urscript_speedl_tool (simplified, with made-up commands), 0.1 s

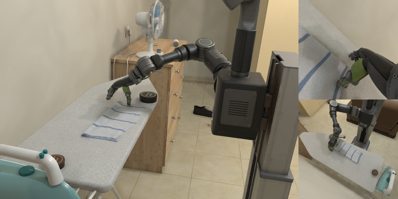R -120 512 1279, -8 100 5, -94 -9 33, 83, tips 16 -1 113, 25 100 110, 7 102 114, -11 102 110, -29 96 92. Camera 1418, 1 37 93, 100 -4 0

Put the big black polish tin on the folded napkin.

speedl(in_tool([-0.021, 0.001, -0.125, 0.00, 0.00, 0.00]), a=5)
rq_move(0)
set_thumb([0.000, 0.000, 0.000])
set_index([0.000, 0.000, 0.000])
set_middle([0.000, 0.000, 0.000])
set_ring([0.000, 0.000, 0.000])
set_little([0.000, 0.000, 0.000])
